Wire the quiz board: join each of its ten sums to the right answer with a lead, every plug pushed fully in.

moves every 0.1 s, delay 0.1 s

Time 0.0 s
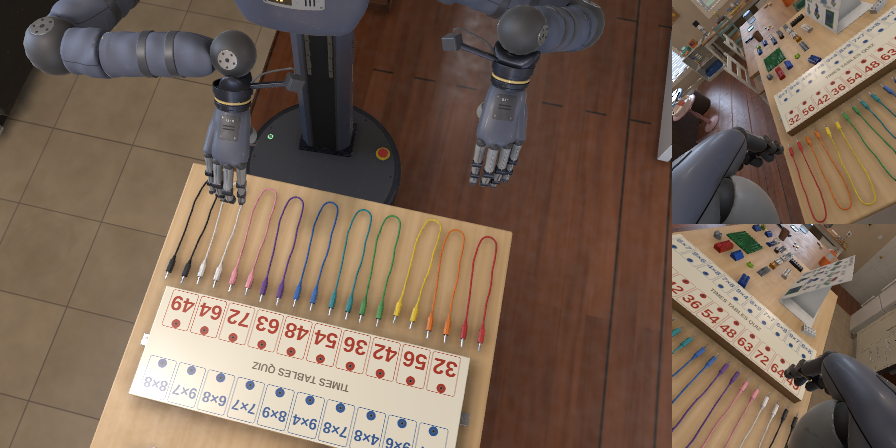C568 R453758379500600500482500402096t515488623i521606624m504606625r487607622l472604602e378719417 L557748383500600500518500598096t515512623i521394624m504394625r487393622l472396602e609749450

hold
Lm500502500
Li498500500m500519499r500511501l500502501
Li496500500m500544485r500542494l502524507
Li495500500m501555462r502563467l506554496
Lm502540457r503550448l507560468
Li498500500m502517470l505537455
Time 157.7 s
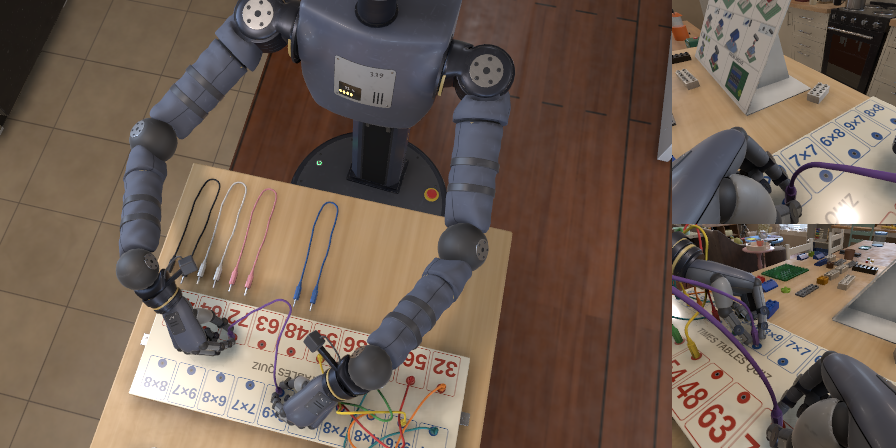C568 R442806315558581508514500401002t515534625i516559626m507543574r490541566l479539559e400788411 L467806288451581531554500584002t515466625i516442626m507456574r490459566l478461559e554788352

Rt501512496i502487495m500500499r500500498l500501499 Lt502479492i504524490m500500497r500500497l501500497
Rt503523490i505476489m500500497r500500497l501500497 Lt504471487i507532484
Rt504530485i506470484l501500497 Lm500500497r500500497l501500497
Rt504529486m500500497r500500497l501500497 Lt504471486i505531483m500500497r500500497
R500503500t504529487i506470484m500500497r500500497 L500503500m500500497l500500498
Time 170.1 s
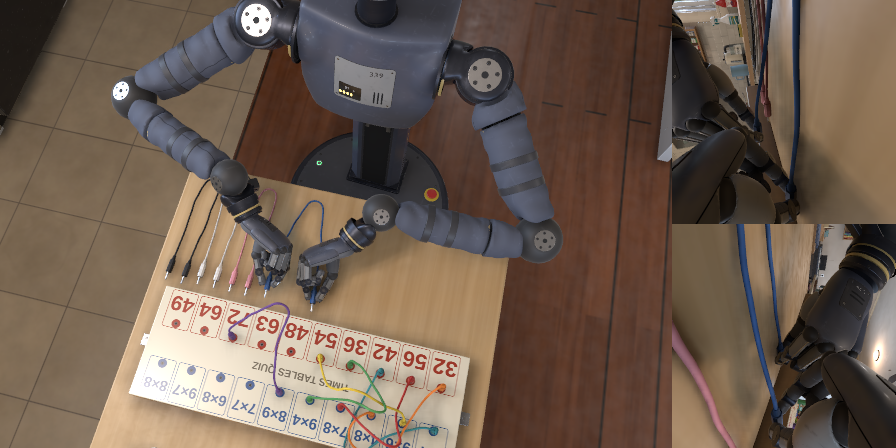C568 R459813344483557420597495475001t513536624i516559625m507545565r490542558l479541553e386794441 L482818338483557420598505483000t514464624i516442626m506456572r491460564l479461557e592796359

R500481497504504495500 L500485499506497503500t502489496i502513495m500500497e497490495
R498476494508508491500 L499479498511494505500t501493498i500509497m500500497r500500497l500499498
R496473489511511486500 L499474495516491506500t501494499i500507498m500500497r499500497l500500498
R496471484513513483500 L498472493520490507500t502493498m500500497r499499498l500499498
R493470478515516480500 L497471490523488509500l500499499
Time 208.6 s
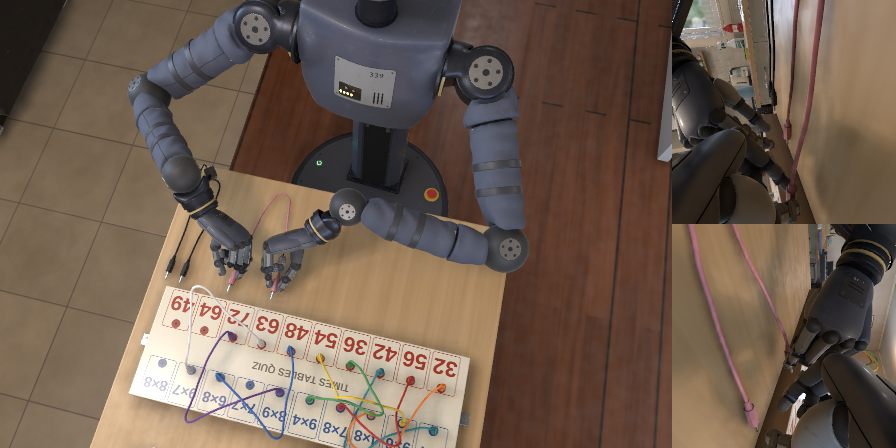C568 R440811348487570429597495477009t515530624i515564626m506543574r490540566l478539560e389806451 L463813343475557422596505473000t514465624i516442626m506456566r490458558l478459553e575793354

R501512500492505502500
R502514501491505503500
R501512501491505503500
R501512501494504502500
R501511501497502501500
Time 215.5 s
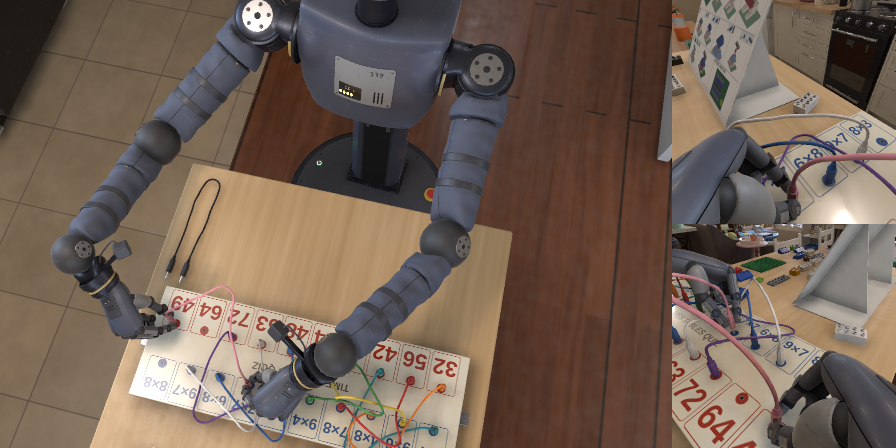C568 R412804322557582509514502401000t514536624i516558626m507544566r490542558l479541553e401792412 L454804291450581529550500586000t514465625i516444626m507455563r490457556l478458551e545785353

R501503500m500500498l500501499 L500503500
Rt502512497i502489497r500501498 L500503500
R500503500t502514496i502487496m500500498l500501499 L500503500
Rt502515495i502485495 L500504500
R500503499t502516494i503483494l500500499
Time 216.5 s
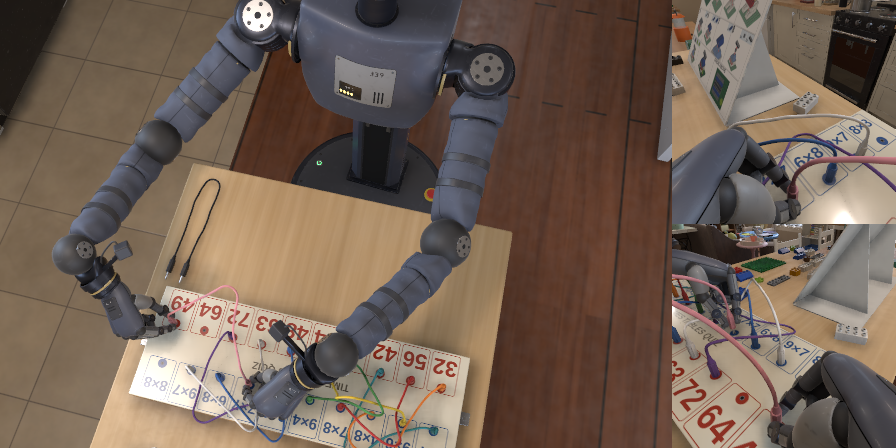C568 R413805322557582509514501401000t515537624i516558626m507545562r490543556l478542551e402792412 L454805291449581529550501586000t514464625i516444626m507455563r490457556l478458551e545786353

R500505500 L499507500
R500504500 L500507500
R499506500 L500508500501499500500
R499507499 L499508500
R500507500 L499507500
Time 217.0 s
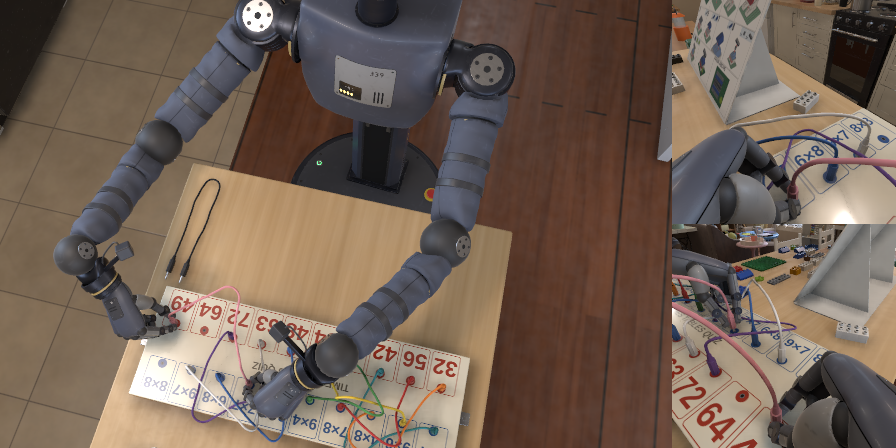C568 R413806322557582509514501401000t515537624i516558626m507545562r490543556l478542551e402793413 L454806291449581529550500587000t514464625i516444626m507455563r490457556l478458551e545786353

hold
Rt501518493i504480492 L499507500
hold
hold
hold
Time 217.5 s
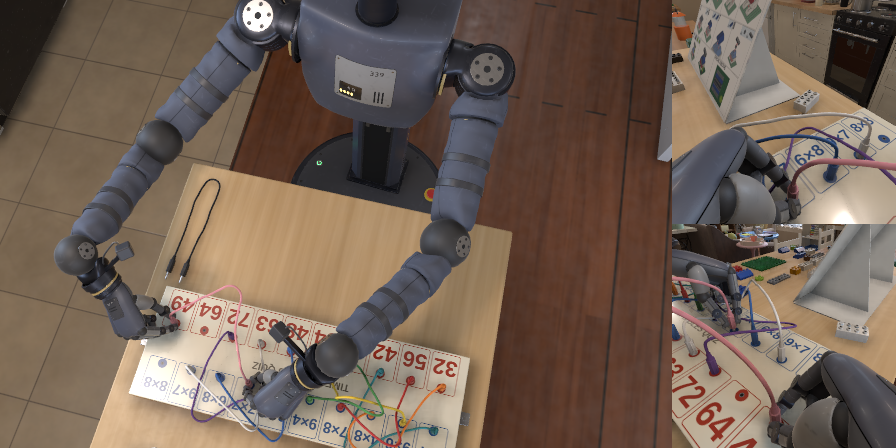C568 R413807322557582509514501401000t515537624i519557627m507545562r490543556l478542551e402793413 L454806291449581529550500587000t515464625i516444626m507455563r490457556l478458551e545787354

hold
hold
hold
hold
R501502499t501514495i498483493 L500503500
R501499500500500500500t500505498i499494498 L500500500t502484494i503515494m500500502r500501502l501501501
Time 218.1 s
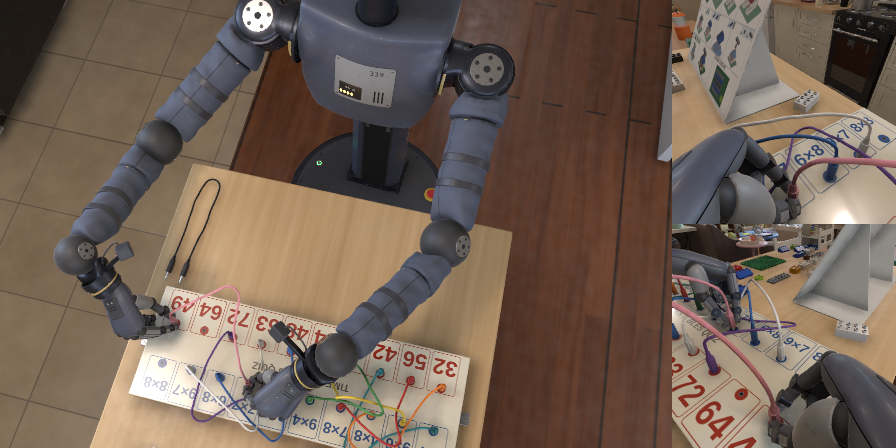C568 R412807322557582509514501401000t515538624i521557627m507545562r490543556l478542551e402793413 L454806291449581529550500587000t515464625i516444626m507455563r490457556l478458551e545787354

R501498500499500499500t501500500i501501500 L499499500t501495497i500504497m500503504r500503504l501502505
R501498500499500498500t501499500i503502500 L498500501t501504499i499495499m500501509r500502508l500501505
Rt501497500i502503500 L498500502t501505499i499494499m500500509r500501505l500501504
R501499500t501496500i501503500 Lt501505500i499494500r500500504l500501503
Rt501495500i498504500m500499505r500499504l500500502 Lt500503500i499497500r500500504l500501503
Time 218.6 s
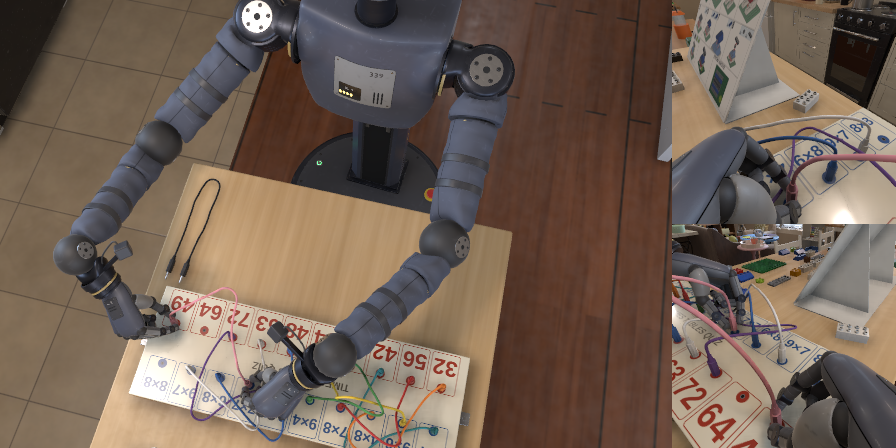C568 R413806322558581508514500401003t514535624i520560627m507545562r490543556l478542551e402794413 L453806291449581529550500587004t515467624i516440625m507457571r490459562l479460555e545786353

Rt500497500i497502499m500498507l500499503 Lt500501500r500500505l500501504
Rt500499500m500498507r500497505l501497504 Li500501500r499500505l500501505
Ri497500499m500500506r500498504l501498505 Lr499500504l500501505
Rm500500505r500498503l500500503
Ri498499500r500500502l500501503
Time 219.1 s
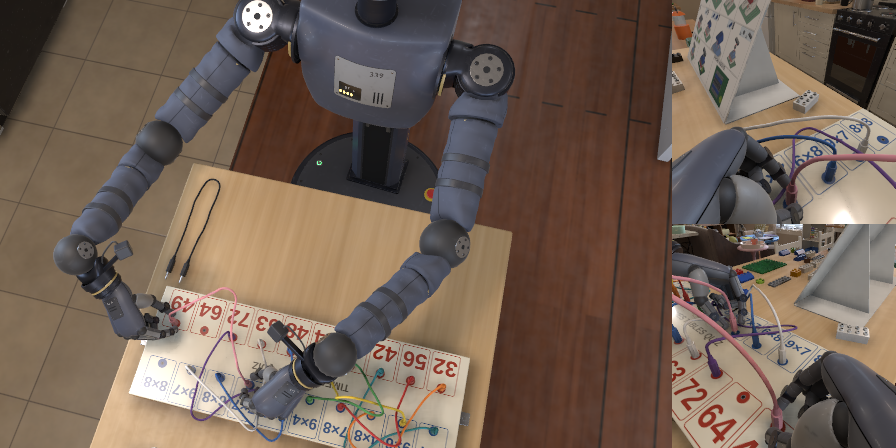C568 R413806322558581508514500401008t515531624i517563626m507543571r490540562l478539556e402794413 L453806291449581529550500587008t515469624i515437625m507456574r490459567l479461561e545786353

Rt500501500r500501503l501500503 Li500501500r500501501l500500499
Rt500505500i500495500l501499502 L499502501t500497500i501505500r500501499l500499498
Ri500494500 L498502501l500499497
R499502500t500504500i501494500 L499504501t500497500i501505500
R499505500t500501500i500497500 L500507501t500497500i500505500
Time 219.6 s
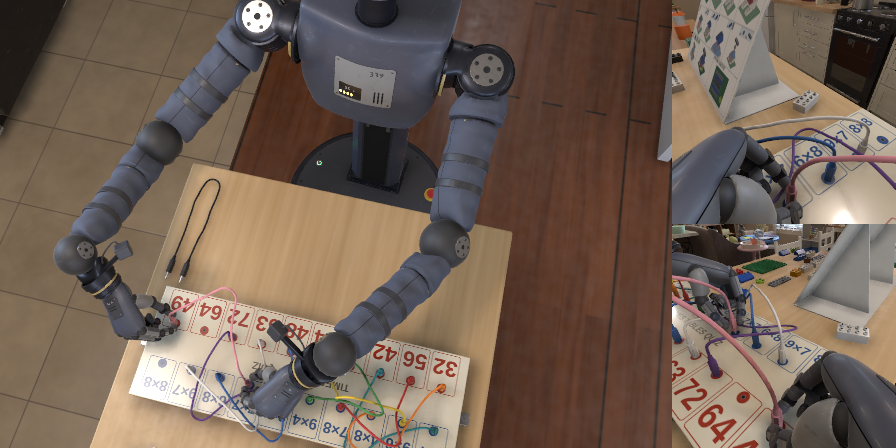C568 R413806322558581508514500401002t515534624i516560626m507543574r490540566l479539560e402794413 L453806291449581529550500587004t515467624i516441626m507456574r490460566l478461560e545786354

R500508500t501512496i502487495m500500499r500500499l500500499 L500509501t500499500i500503499
R500509500t502523490i504476489m500500497r500500497l501500497 L500511500t501487496i502515494m500500498r500500499l501500499
R500509500t503529486i506471484 L500513500t502475490i505526488m500500497r500499497l501500497
R500511500i505472485m500500497r500500497l501501497 L500514501t503470487i506530485m500500497r500500497
R500512500i504471485m500500497r500500497l501500497 L500516500m500500497r500500497l501499498
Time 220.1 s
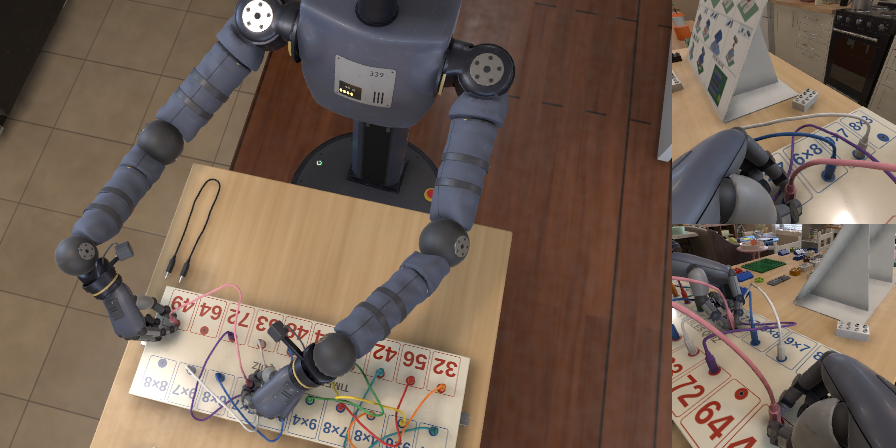C568 R413808322558581507514499401000t516537623i518557626m507543571r490540564l479539557e402795413 L453807292449581529550501587000t516465624i516444625m507456572r490459562l479460558e545787354

R500513500t503527488m500500497l500500498 L500517500m500500497r500499497l501499498
R500513500m500500497r500500497l500500498 L500516500m500500497l500499498
Li506530484m500500497r500499498l500500498
R500507499m500500497r500501497l500501498 L500510500
R501499499 L500502500m500500497r500499498l500499498
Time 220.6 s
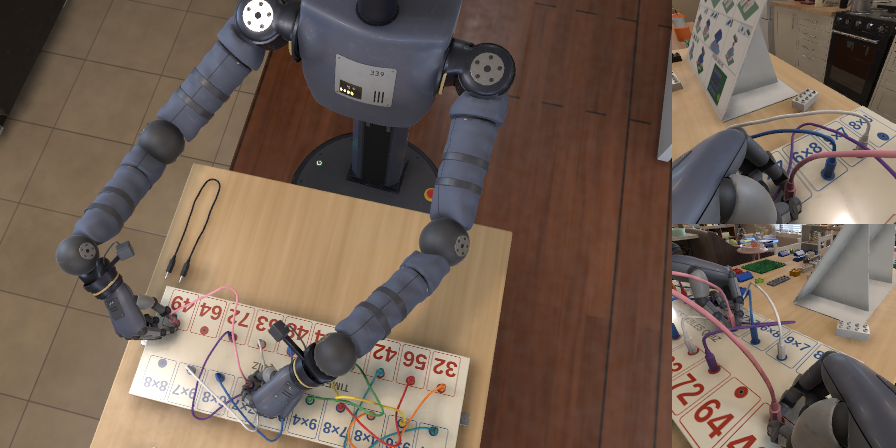C568 R413809322558581507514498401000t516538623i516557625m507544567r490540559l479540554e402795413 L453808292448581528550501587000t516464623i516444625m507456567r490458558l479459554e545788354

R501497500m500500497r500501498l500501498 L499498500
L500498500t503471487m500500497l500499498
hold
Rm500501499r499501499l500501499
hold
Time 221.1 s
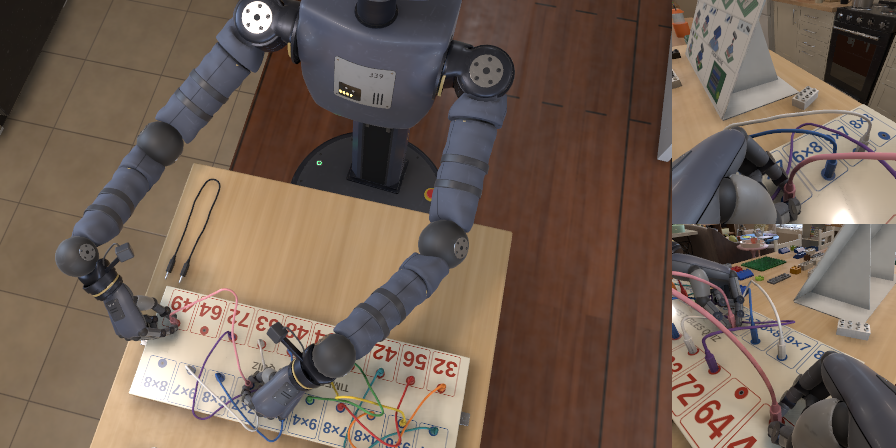C568 R413809322558581508514500401000t515537623i516557625m507544564r490541557l478541551e402795413 L453808292449581530550500587000t515464624i516444625m507456564r490457556l478458551e545788354

hold
R500497501
R501496501 L501497501
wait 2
Lt503471488i506530485m500499499
R500496501 L501497500500500500500t502479492i504522490m500500502r500501502l501501501
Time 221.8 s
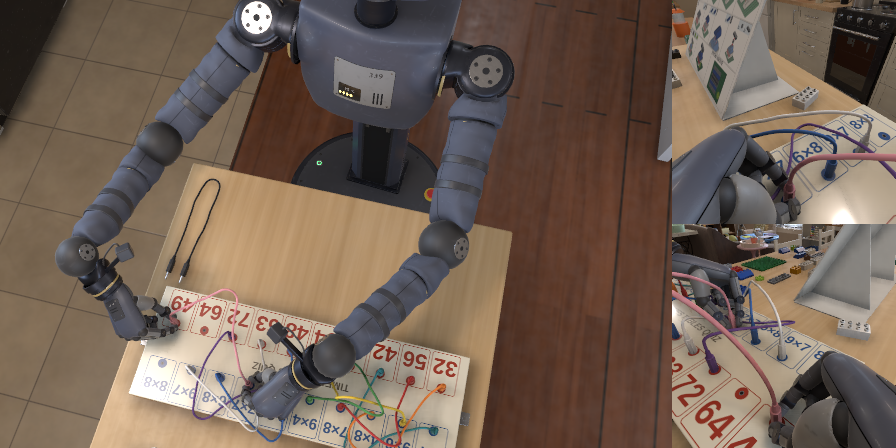C568 R413808322558581509514500401000t514537623i516557625m507545563r490542556l478542551e402795413 L453808292449581530550499587000t515464624i516444625m507456563r490457556l478458551e545788354

L501494501t501493498i501506497m500500504r500502506l501501503
L501491501t500503500i499495499m499500507r500504507l501502507
L501491501499500501500t501505501i499493500m500501505r500502508
Lt501504500i499493500m500500503r500501506l500501505
Lt501503500i499496500m500500502r500500504l500501503
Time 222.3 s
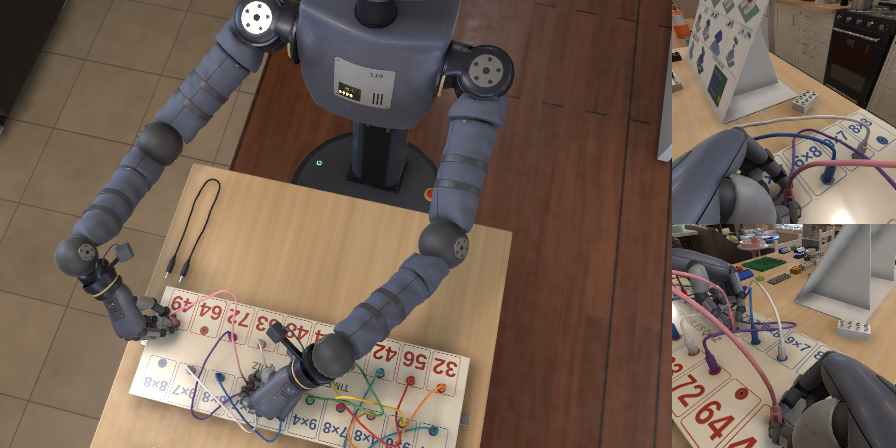C568 R413808322558581508514500401000t514537623i516557625m507545563r490542556l478542551e402795413 L453805291449581529550500587004t515468624i516440625m506456569r490460563l479460557e545787354

Lt500501500i500499500m500500502l500501503
Rt506528487r500501499 Lm500500502r500499500
Lt500499500m500500502r500500499
L500501502i500501500
L500502502m500500502
Ll501500500
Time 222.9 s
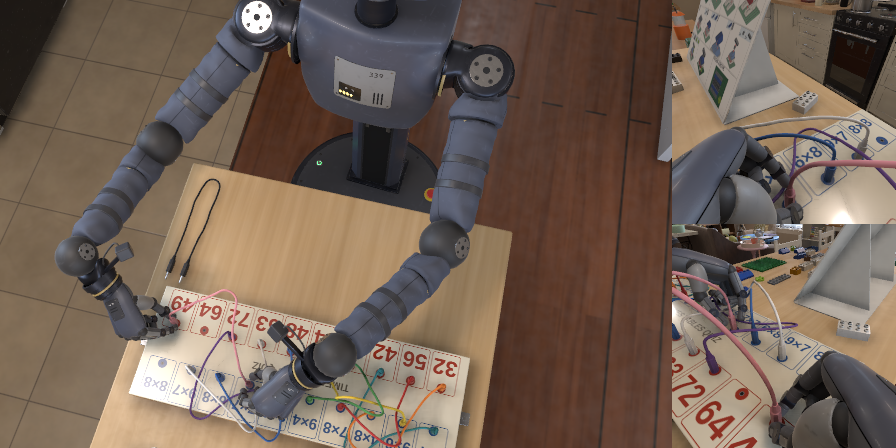C568 R413808322558581508514500401000t514537623i516557625m507545563r490543556l478542551e402795413 L453806291449581529550500587008t515469624i516437625m507456573r490460566l479461561e545787354

hold
Ll500500499
hold
Lt500496500i500504500
hold
Lt499496500i500504500
Rt507528487 Lt499496500i500504500
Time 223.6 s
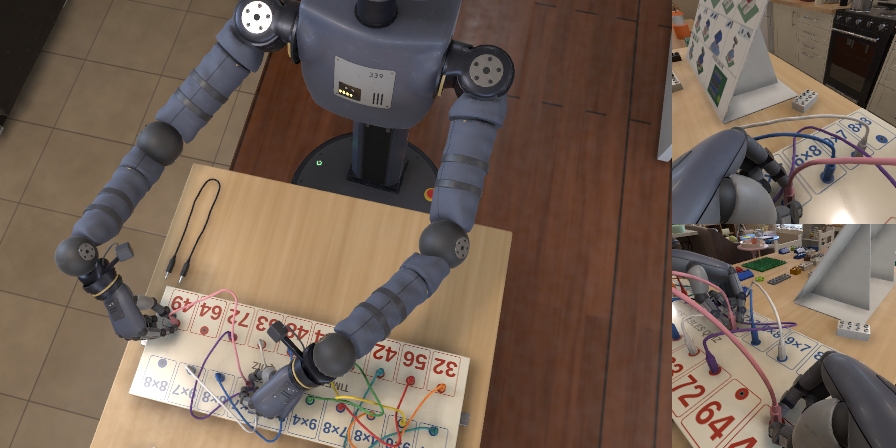C568 R413808322558581508514500401000t514537623i516557625m507545563r490543556l478542551e402795413 L453806292449581529550500587003t515466624i516440625m507456574r490460566l479461560e545787354

Lt500499500i500501500
Lt501488496i502511496m500500499r500499499l500500499
Lt502476491i504523491m500500497r500500497l500500497
Lt504468486i506530485
L500501501m500500497r500500497l501499497
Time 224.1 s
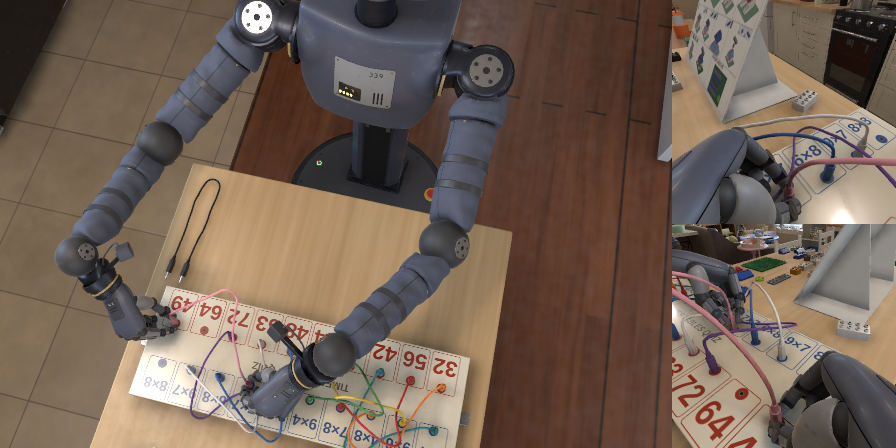C568 R413808322558581508514500401000t515537624i516557625m507545563r490543556l478542551e402795413 L453806292449581530550500587000t515464624i517443625m507456573r490460564l479461558e545787354

L500504501m500500497r500500497
L501507501i505529485m500500497r500500497l501499498
L501510501m500500497r500500497l500500498
L501513501
L501515501m500500497r500499497l500500498
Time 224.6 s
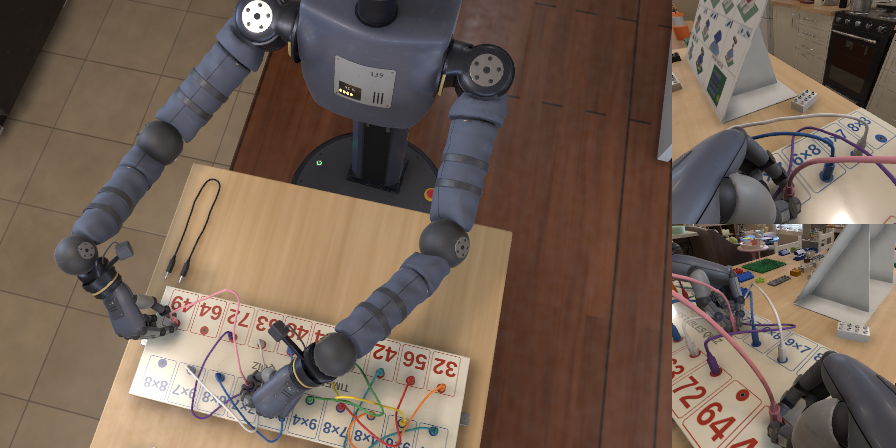C568 R413807322558581508514500401000t515537624i516557625m507545563r490543556l478542551e402794413 L453807292448580529550501587000t516463624i517443625m507456568r490460560l479460555e545788354

L501517500e503504501
L501519500m500500497l500499498
L501519500m500500497r499499498
hold
L506508498m500499499r499499499l500500499
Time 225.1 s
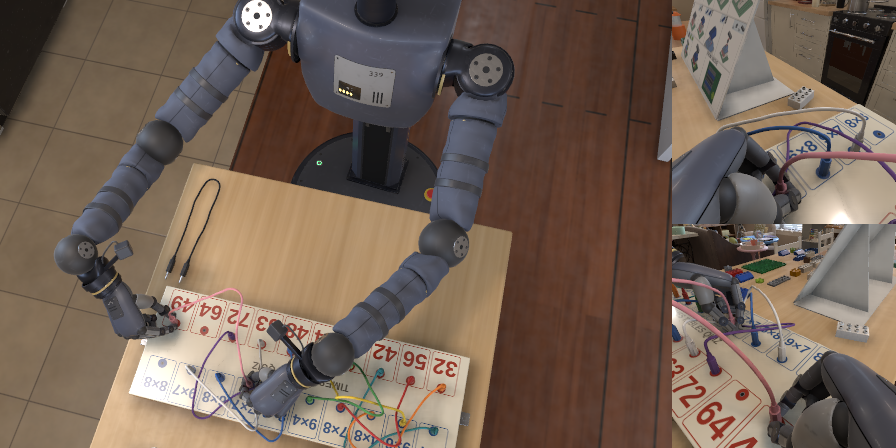C568 R412807322558581508514499401000t515537624i516557625m507545563r490543556l478542551e402794413 L451809293448580529551501586000t520457623i518450623m507456564r490458556l479458552e545789354

L506500497
L505495497r500499500
L505495497
Lt499475487
Lt496496499i500503499m499502511r500503510l501503508
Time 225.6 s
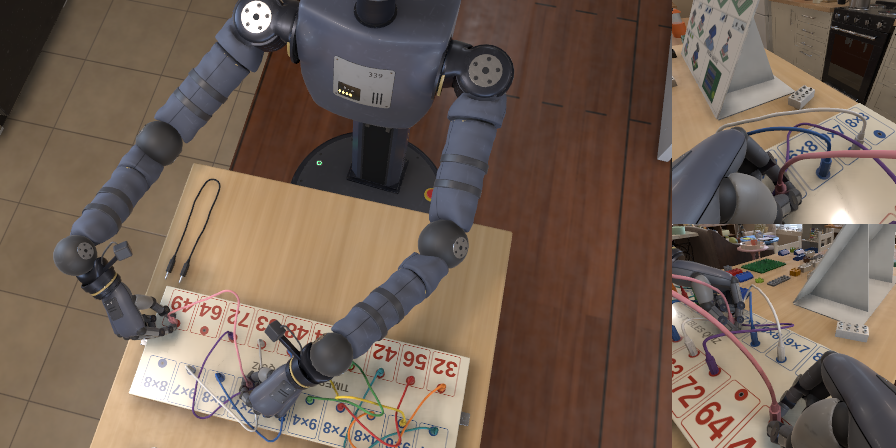C568 R412807322558581508514500401000t516537624i516557625m507545563r490543556l478542551e402794413 L452809293449581530551500586000t520457623i517448624m507455563r490457556l478458551e545788354

Lt497485494i502513494m500502508r500502507l501502506
Lt499475487i504524487m500500503r500500503l500501503
Lt500473486i505526486m500500497r500500497l500499498
Rt502514495i502484494 L504498498t500477489i504522489m500500498r500500498
R501498501t499500500i500499500 L502499500500499500500t498491496i501509496m500501502r500501501l500501501
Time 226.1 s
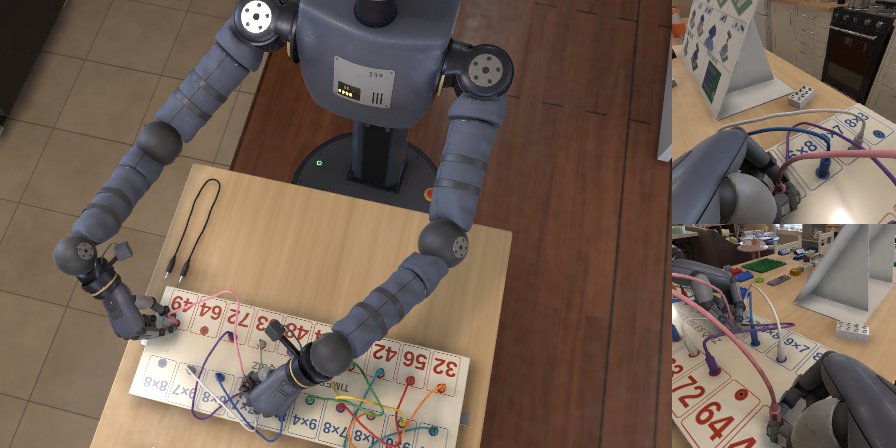C568 R412807322558581508514500401000t516537624i516557625m507545563r490543556l478542551e402794413 L452809293450581530551500586000t519456623i518449624m506456569r490459561l479459554e545788354

R500497501t500499500i500501500 L501500500500500500500t496507501i498494501m500500505l501502505
Rt500498500i500502500 Lt496513502i498489502m500500505l500502505
R500497500t501497499i500503499 L503498499t496513501i498489501m500500502r500500503l500501505
R501496500 L505493497t498510501i499491501m500500501r500500503l500501504
R501496501i500502500m500500501r500500501 L505492497500498501500t500503500i500497500r500500504l500501504
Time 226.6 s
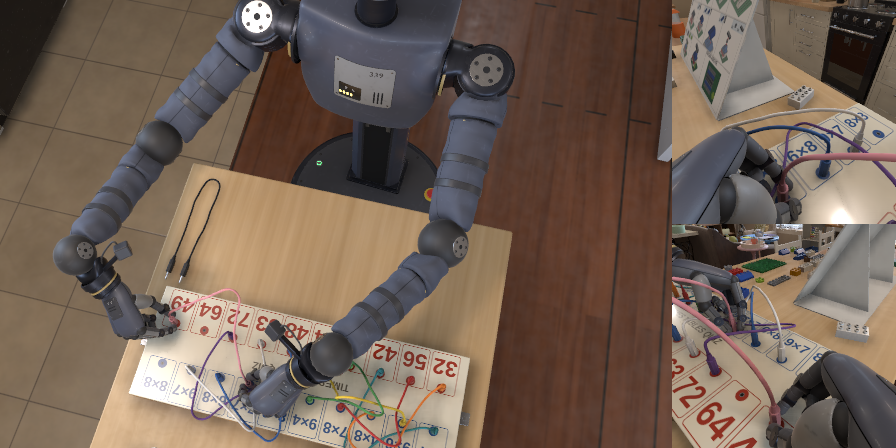C568 R412807322558581508514500401004t516534624i516560626m507545563r490543556l478542551e402794413 L452808293450581530551499586003t515467624i515439625m507457574r490460563l479460557e545787354

Rt500499501m500498504r500499502l500499501 Lr500500504l500501503
Rt499499501m499499507r500498506l501498505 Li500501500
Rm499500505r500499504l500499504
Rm500500503r500499506l501499506 Ll501500500
R501500500m500500502r500499505 Lr499500500
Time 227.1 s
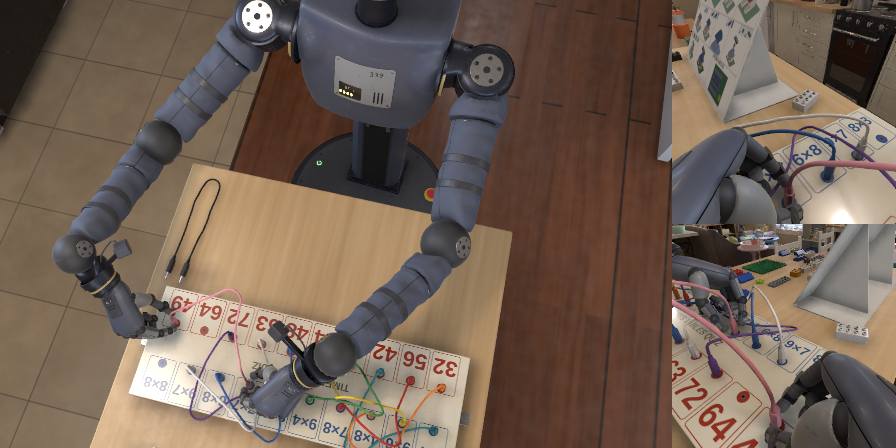C568 R413806322558581508514500401007t516531624i516562626m506543569r490541560l478540554e402794413 L453806292449581530550500587008t515469624i515437626m507457574r490460568l478461561e546787353

Rm500500502l501499504
Ri499500500m500500502r500500502 Lr499500499l501500499
R501500499m500500502 L501500500r500500499
R501501499m500500502 L500499499
Rm500500502 L500499499r500500499
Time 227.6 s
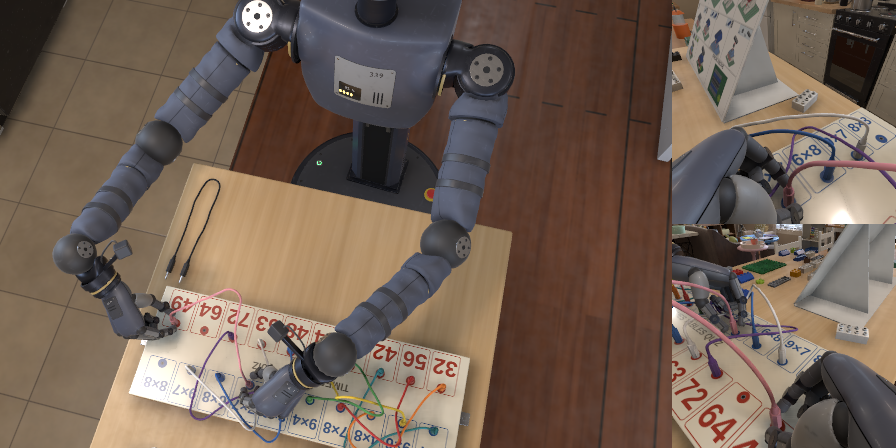C568 R413806322558581508514500401007t515531624i515563626m506543572r490540566l479539559e402794413 L453806292449581530550500587008t515469624i515437626m507457574r490460567l479461560e546787353

Lr500500499
Ll500500499
Lr500500499
Rt500503500i501495500 Lt500497500i500505500
Rt500504500i501494500 Lt500496500
Rt500504500i501494500 Lt500496500i501506500
Rt499504500i500495500 Lt500496500i501506500
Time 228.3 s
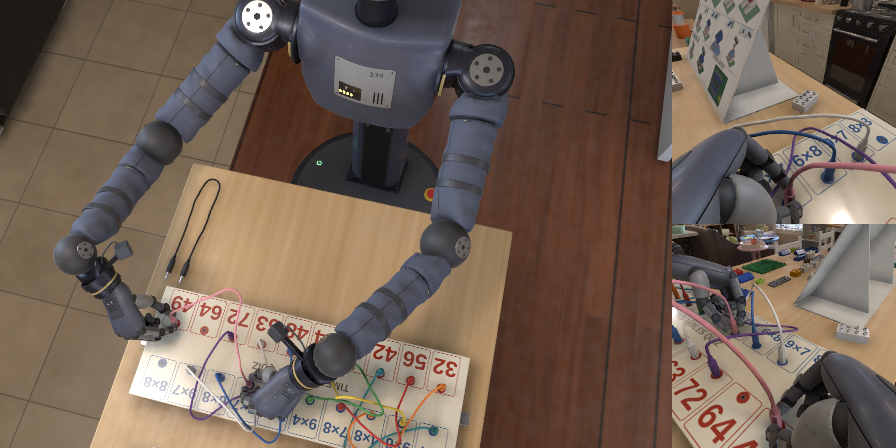C568 R413806322558581508514500401002t515534624i516559626m507543574r490540566l479539559e402794413 L453806291449581530550500587003t515467624i516441626m507457574r490460566l479461560e545787353

Rt500505499i501493498 Lt500499500i501503500
Rt501516494i503482492m500500498r500500498l500501498 Lt501487496i502514495m500500499r500500498l500500499
Rt503527488i505472486m500500497r500500497l501500497 Lt502475490i504526488m500500497r500500497l501500497
Rt504529486i506471484m500500497l501500497 Lt503468486i506532483
R500500501t504530486i506470484m500500497r500500497l501500498 Lm500500497r500500497l501499497
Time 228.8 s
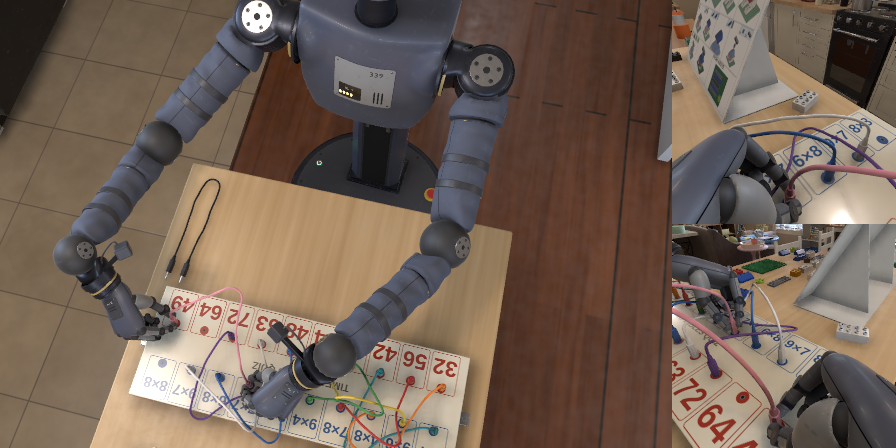C568 R413806322558581508514500401000t515536624i517556625m507543571r490540563l479539557e402794413 L453806291449581530550500587000t515465624i517444626m507457572r490460564l479461558e545787353

R500503501t504529487m500500497r500500497l500500498 L501503501m500500497r500500497
R500506501m500500497l500500498 L501506500m500500497l500500498
R500509501m500500497r500500497l500500498 L501509500t504469486m500500497r500500497l500500498
R500512500 L501512500500500499500
R500515500m500500497r500501497l500501498 L501515500m500500497r500499497l501499498
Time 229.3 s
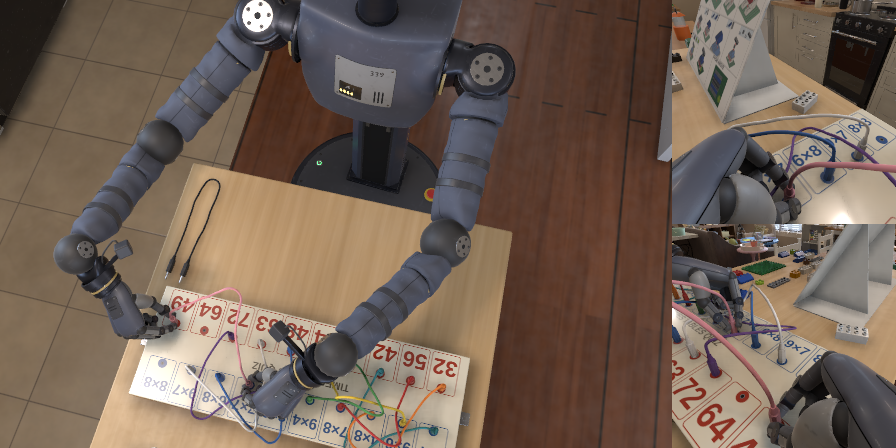C568 R413807322558581507514499401000t516536624i516556625m507543567r490540559l479539554e402794413 L453807292448580529550501587000t516464624i517444626m507457567r490460560l479460555e545787354

R500517500 L501518500
R500518500 L501520499m500500497r500499497l500499498
R501519500m500501498r500501499l500501499 L501521499
R501516500
R501513500 L501518499m500499499r500499498l500499498
